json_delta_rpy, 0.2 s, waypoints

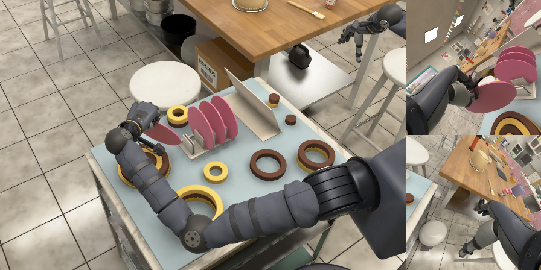R 660 -230 262, 0 0 -100, 100 0 0, 96, tips 15 -12 123, 21 106 124, 4 106 125, -13 107 122, -28 104 102. L 554 523 234, 49 -23 -84, -62 59 -52, 0, tips 15 -38 124, 23 -52 126, 6 -53 126, -10 -42 56, -22 -42 51. Base. Camera -323 652 1128, 64 -21 -74, -31 -95 0

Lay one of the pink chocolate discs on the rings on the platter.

{"right": {"position": {"x": -0.5, "y": 0.5, "z": 1.0}, "thumb": {"thumb_x": -0.1, "thumb_y": 0.0, "thumb_z": 0.0}}, "left": {"position": {"x": -2.5, "y": 21.5, "z": -6.1}, "rotation": {"roll": -5.4, "pitch": -2.7, "yaw": 6.6}, "thumb": {"thumb_x": 2.1, "thumb_y": -13.1, "thumb_z": -5.2}, "index": {"index_x": -1.8, "index_y": 8.0, "index_z": -3.0}, "middle": {"middle_x": 0.2, "middle_y": 5.9, "middle_z": -3.4}, "ring": {"ring_x": -0.2, "ring_y": -0.2, "ring_z": -0.1}, "little": {"little_x": 0.7, "little_y": 0.8, "little_z": 0.6}}, "base": {"forward": 0.0, "left": 0.1, "turn_left": 0.0}}
